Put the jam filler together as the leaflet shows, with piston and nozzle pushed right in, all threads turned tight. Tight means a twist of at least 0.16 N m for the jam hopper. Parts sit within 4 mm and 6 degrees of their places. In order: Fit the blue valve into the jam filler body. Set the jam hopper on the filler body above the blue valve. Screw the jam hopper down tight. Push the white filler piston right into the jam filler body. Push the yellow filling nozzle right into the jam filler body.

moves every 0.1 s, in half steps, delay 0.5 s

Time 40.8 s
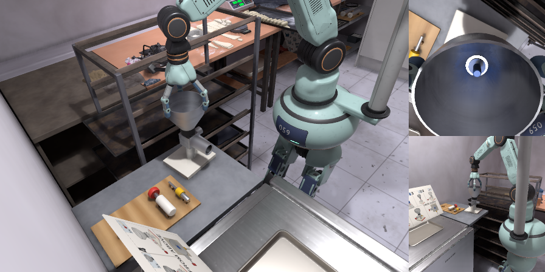C540 R475621431500600501576499565117t500434648i559533647m442533647e549524459

R497500500t500499500i501501500m499501500
R497498500500492500500t500497500i503502500m497502500
R498500499500452500500t500495500i504502500m496502500
R500500500500410500500t500492499i507504500m493504500
R500500500498392499500m494504500
R500500500498390499500i502502500m496502500
R500500500500388500500m500501500
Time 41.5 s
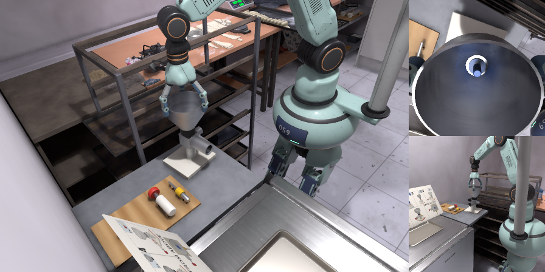C540 R475621431500600501579499561119t500433648i560534647m441534647e549524459

R500500500500388500500m501499500
R500500500500388500500
R500500500498390499500
R500498500498388499500
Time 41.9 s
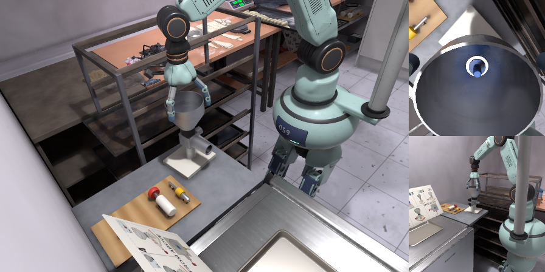C540 R475620431500600500535500594135t500426647i566538647m434538647e549524459

R499500502500388500500
R500500500500386500500
R500500500501388498500
R500500500501388498500
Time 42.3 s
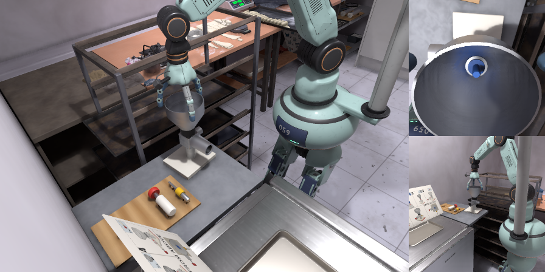C540 R475621431500600500443500582136t500424647i566538647m434538647e549524459

R500500500500388500500
R500500500498390499500
R500500500500390500500
R500500500500388500500
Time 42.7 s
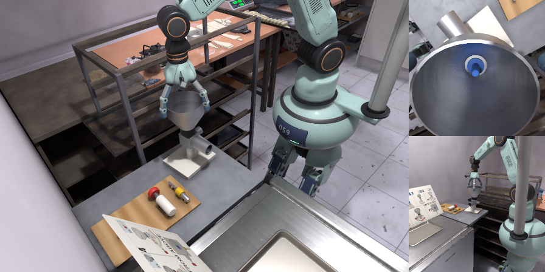C540 R475620431500600500403500522136t500424647i566538647m434538647e549524459

R500500500501388498500
R500500500501390498500
R500500500500388500500
R500500500498390499500
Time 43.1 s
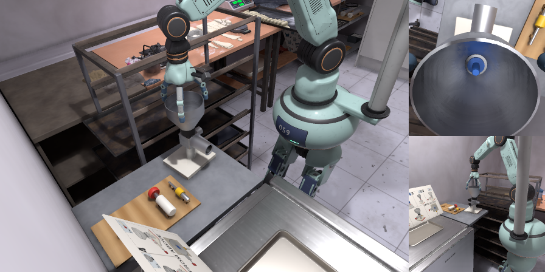C540 R475620431500600500419500442136t500424647i566538647m434538647e549524459

R500500500500390500500
R500500500500390500500
R500498500500388500500
R500498500500390500500
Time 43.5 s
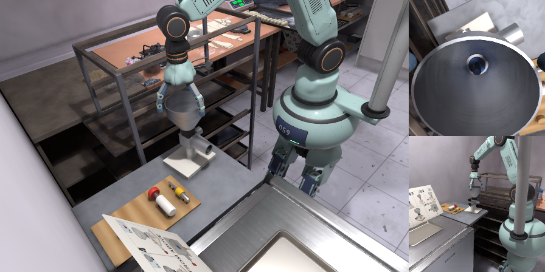C540 R475620431500600501491501400136t500424647i566538647m434538647e549524459

R500500500500396500500
R500500500500436500500
hold
R500500500
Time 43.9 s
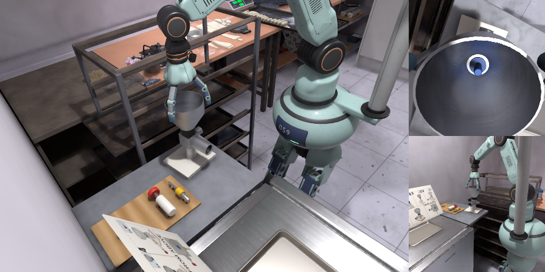C540 R475620431500600500568500427136t500424647i566538647m434538647e549524459

hold
Rt500505500i496497500m505498500
R500502500t500511500i490494500m510494500
Rt500511500m510495500
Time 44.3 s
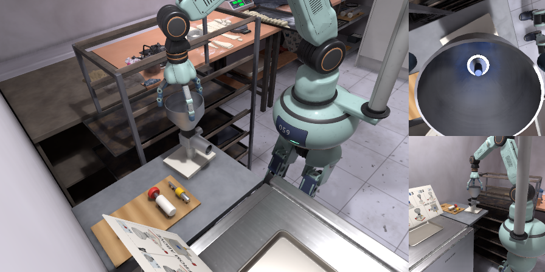C540 R475620431500600500599500488136t500424647i566538647m434538647e549524459

R500502500t500501500i499500500m501500500
R500502500t500500501i494497502m505497502
R500502500t500506502i486492503m513492503
R500502500500506500500t500511502i482490503m518490503
R498504499500546500500
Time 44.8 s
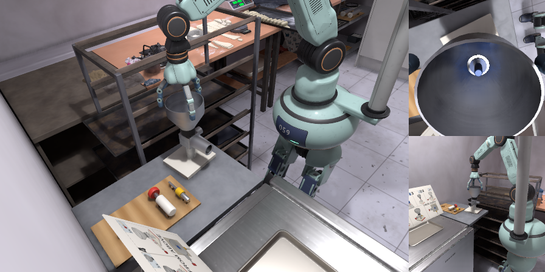C540 R475620431500600500599500489122t500432647i561535647m440534647e549524459

R498504499500588500500
R498504499500604500500
R500504500500608500500i482492502
R500504500500612500500m515491501
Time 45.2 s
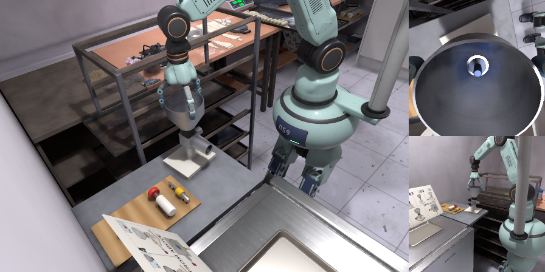C540 R475621431500600500599500488119t500433648i560534647m441534648e549524459

R498504499500610500500
R498504499500608500500
R498504499502610501500
R498504499502610501500
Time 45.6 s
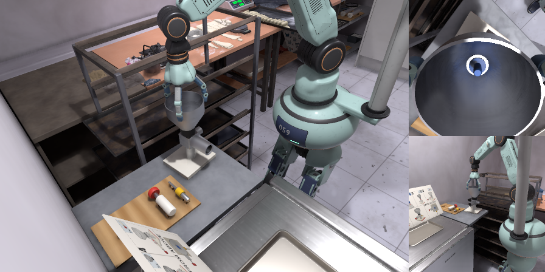C540 R475621431500600500573500432119t500433648i560533648m442533648e549524459

R500504497500608500500
R498504499500610500500
R498504499500612500500
R500504497502610501500
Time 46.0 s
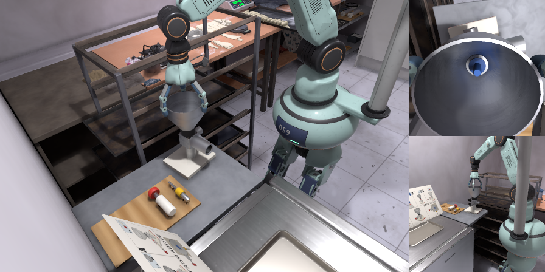C540 R475621431500600500488500401119t500432648i560533648m442533648e549524459

R500504497502608501500i484493502m516494502
R498504499500610500500
R498504499500610500500
R497504498502610501500
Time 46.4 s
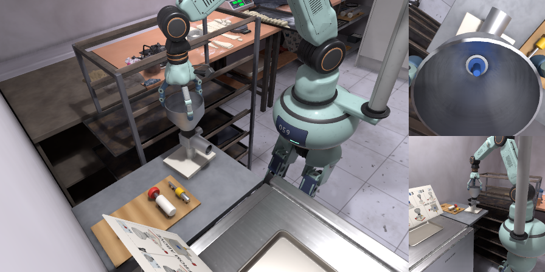C540 R475621431500600500425500434119t500432648i559533648m442532648e549524459

R497504498502608501500
R498504499500610500500
R498504499500610500500i486492501m518494501
R497504498501612498500
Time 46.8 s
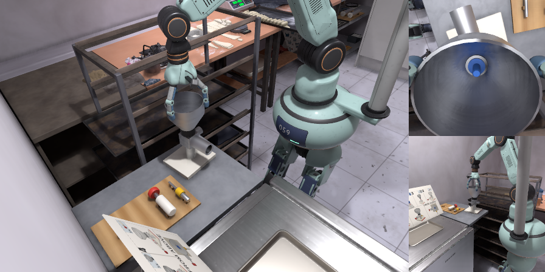C540 R475621431500600500402500521119t500432648i558533648m441532648e549524459

R497504498500608500500
R498504499500610500500
R498504499500606500500
R496504499500594500500i485490502m518493502
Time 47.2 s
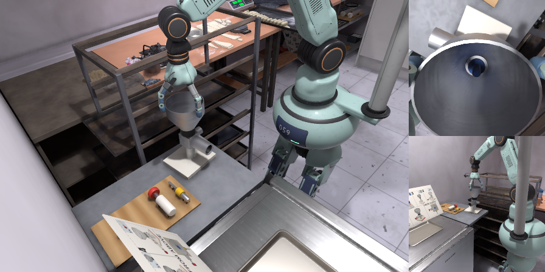C540 R475621431500600500449500586119t500432648i558534648m441532648e549524459

R497504500501580498500
R497504500501564498500
R497504500502552501500
R497504500500538500500
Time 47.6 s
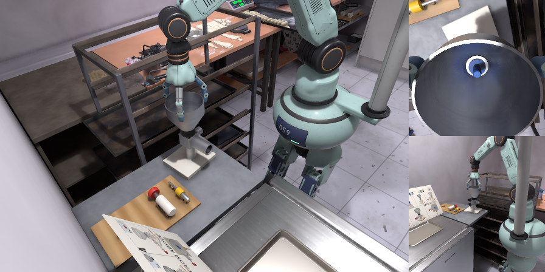C540 R475621431500600500528500596119t500433648i559534647m441533648e549524459

R497504500500528500500i483492502m516490502
R497504500500518500500i480495502m514487502
Ri479498502m512484502
Ri478500502m511481502
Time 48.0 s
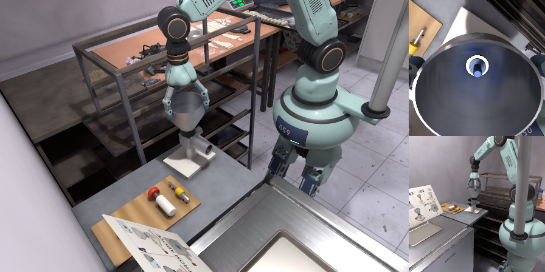C540 R475621431500600500567500574119t500433648i560533648m442535648e549524459

hold
Rt500507501i487496502m511489502
R498502499t500502500i495500501m503495501
R498500499t500499500i501500500m500501500
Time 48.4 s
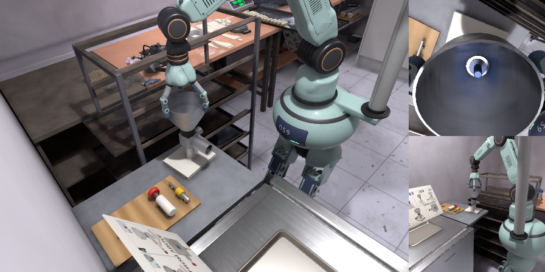C540 R475621431500600500578500563120t500433648i562529647m444539648e549524459

Rt500497500i503502500m497501500
R500496500t500495500i504503500m496502500
R500478500t500493499i504507500m492500500
R500460500i502506499m493498499
R500454500i500505499m496497499
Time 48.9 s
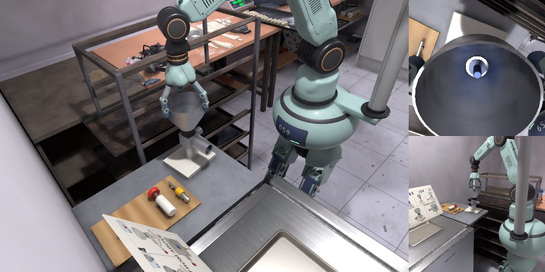C540 R475621431500600500578500563121t500432648i562529648m443540647e548524459

R500460500
R500476500m500498500
Ri500501500
hold
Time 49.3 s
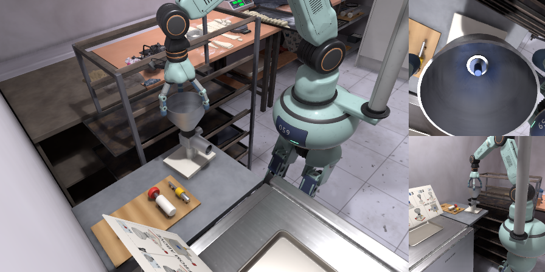C540 R475617431500600500579500561135t500425647i566535647m436541647e550523460

hold
R494478491499496502500t500512500i490494500m510494500
R488460476496490502500
R471478449490478507500i490494500m510494500
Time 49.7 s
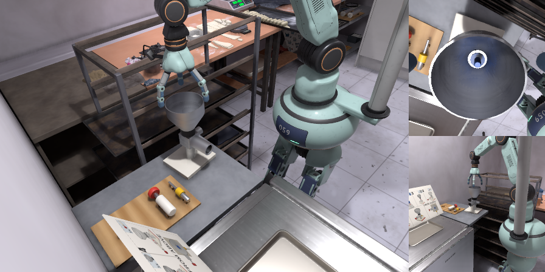C540 R475611431500600500579500561135t500424647i566538647m435538647e552522460

R453510423486466512500t500505500i490495500m510494500
R447538413485462514500t500504500i490494500m510494500
R448552412485462516500t500504500i490494500m510494500
R452562417485464516500t500506500i490494500m510494500
R454568421487466518500t500508500i490494500m510494500
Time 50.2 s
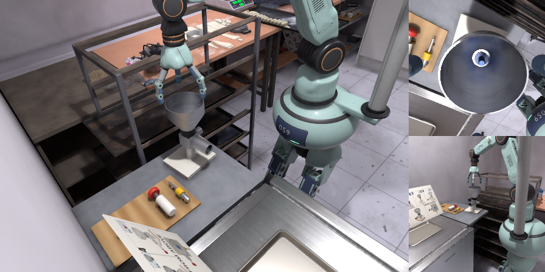C540 R473606429499600499577502564119t500433647i559534647m442534647e552522460

R458580429487470518500t500509500i490494500m510494500
R464590438489474514500t500509500i489494500m510494500
R475598459493484512500t500508500i489494500m511494500
R485608476496490509500t500511500i489494500m511494500
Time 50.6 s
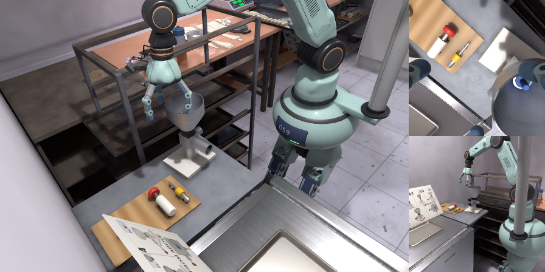C540 R463612410491599487556516581098t500439647i548527647m453527647e544528454

R494612488t500512500i495497500m505497500
R496610495t500512500i496498500m504498500
R496586495t500509500m501499500
R496562492t500503498i493496498m507496498
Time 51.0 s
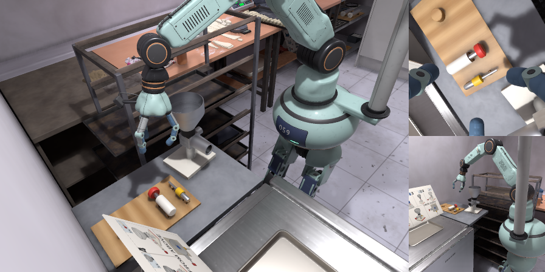C540 R453632393484596475532529590070t500450647i535520647m465520647e532540445

R498532493t500505500i499499500m501499500
R498510499t500504499i496498499m504498499
Rt500503501i502501501m498501501
Rt500502500
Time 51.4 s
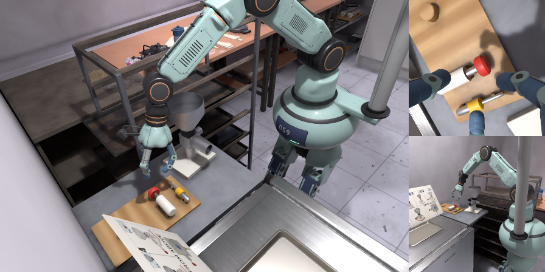C540 R451655390483595474529530591049t500464647i527515647m473516647e525550441

R500502500
R498516496498498499500m499501500
R494530491498496499500
R491538488
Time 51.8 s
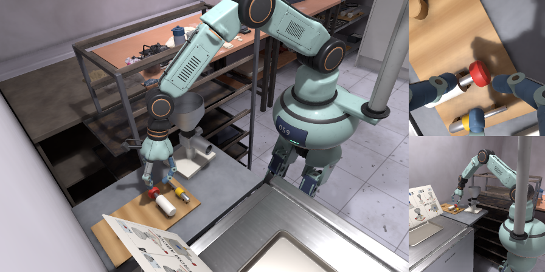C540 R450661389482595473529531591040t500469646i523513646m477513646e523552440

R493540490
R494534491
R496528492
R498516496
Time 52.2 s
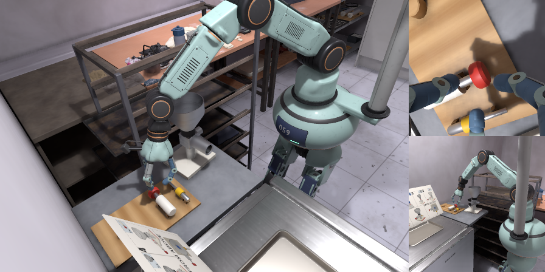C540 R450664388483595473528531591042t500471647i525514647m475515647e522555439

hold
hold
hold
hold
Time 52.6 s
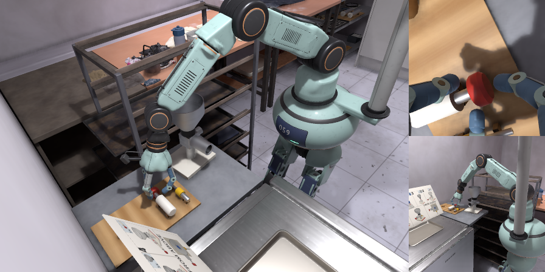C540 R448672386483595473527531591042t500471647i525514647m475515647e519561437

Rt500505500i495497500m504497500
hold
Rt500505500i495497500m504497500
Rt500505500i495497500m505497500
Rt500505500i495497500m505498500
Rt500505500i495497500m505498500
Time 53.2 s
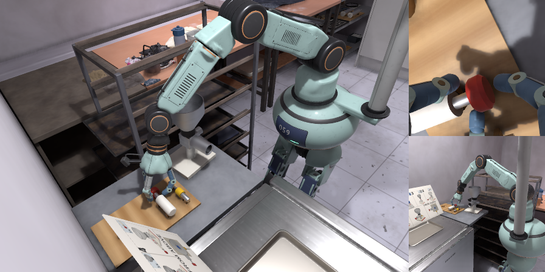C540 R448673386483595472527531591041t500472647i525514647m475514647e519561437

Rt500501500i499500499m505497500
Rt500506498i491495496m507496497
Rt500518491i476486485m522487486
Rt500528483i464479472m533482474
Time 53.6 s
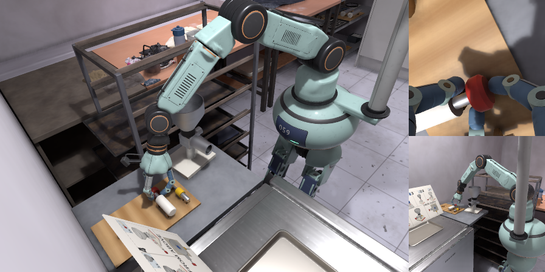C540 R448673386483595472527531591029t500477647i519511647m480511647e519561437

R504486501t500529481i462478468m534482471
R513464502500498500500i462477468m533485474
R531452498504480505500t500525484m533486474
R553458489512450514500i464476468
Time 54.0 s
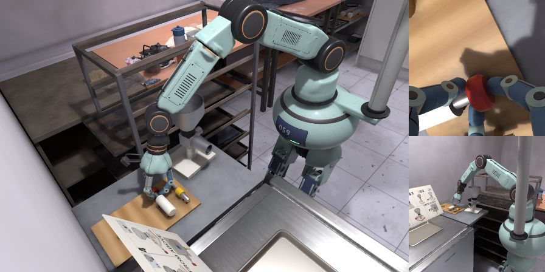C540 R448673386483595473527531591020t500482646i517510647m485507646e519561437

R567468480518426519500m533487474
R568480476522416521500
R568488476522412521500
R570490477523412520500
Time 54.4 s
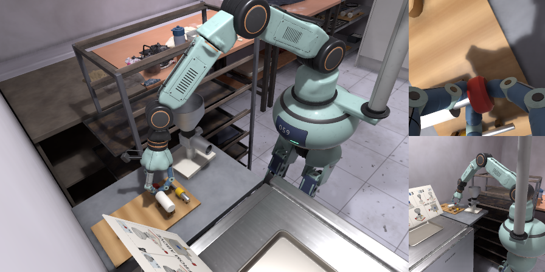C540 R452666386483595472521531593016t500485644i515511646m486504644e522555438

R569490481523410520500
R568490486522408517500i464476467m534488474
R566490492522412517500
R566490499522412517500
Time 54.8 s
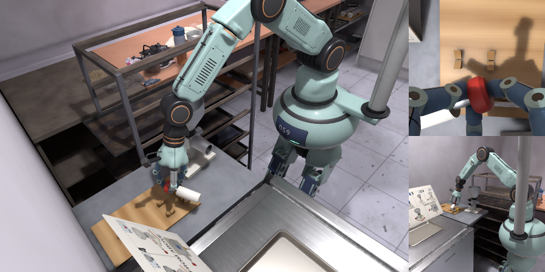C540 R467661382483596477459515590016t500485644i516511646m486504644e531546435

R565490506522412514500
R564490511522410511500i464475467m534489474
R564490518522410511500
R565490526524408511500
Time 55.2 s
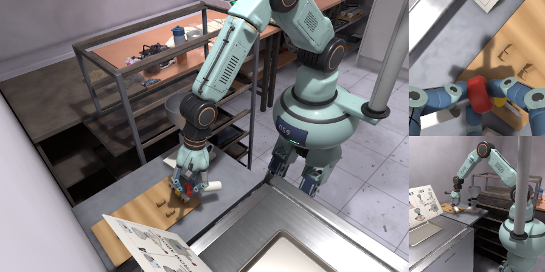C540 R480660379483597481414495551016t500485644i516510646m486504644e538542433

R565490531524408511500
R563490532523410510500m534490474
R562490534522410507500
R560490537524410505500
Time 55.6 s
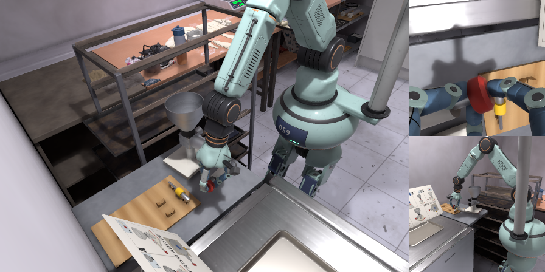C540 R494658381483597485403481484016t500485644i516510646m487504644e546536434

R540492537519428504500
R505496536510460503500
R487498528504482501500m534491475
R490500513503494500500
